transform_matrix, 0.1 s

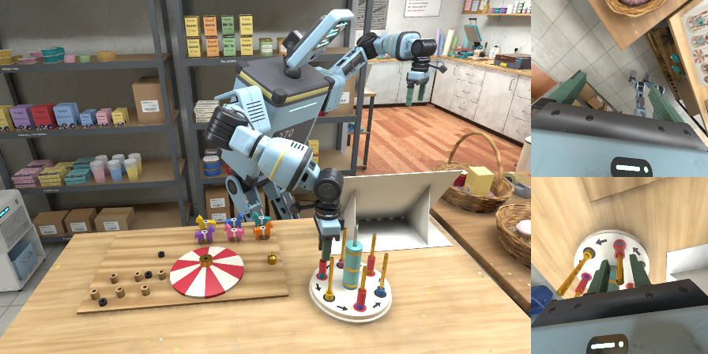R 543 -388 123, -1 0 -100, -74 67 0, 35. L 422 418 380, 0 0 -100, 0 -100 0, 110. Base. Camera 966 -1044 727, -63 64 -44, 72 69 -2
right matrix: -0.672 -0.741 -0.006 0.543 -0.741 0.672 -0.003 -0.388 0.006 0.003 -1.000 0.123; gripper: 0.035
left matrix: 1.000 0.000 -0.001 0.422 0.000 -1.000 -0.001 0.418 -0.001 0.001 -1.000 0.380; gripper: 0.110
base: 0.000 0.000 0.000

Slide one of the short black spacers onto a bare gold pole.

right matrix: -0.672 -0.741 -0.007 0.542 -0.741 0.672 -0.002 -0.389 0.006 0.004 -1.000 0.167
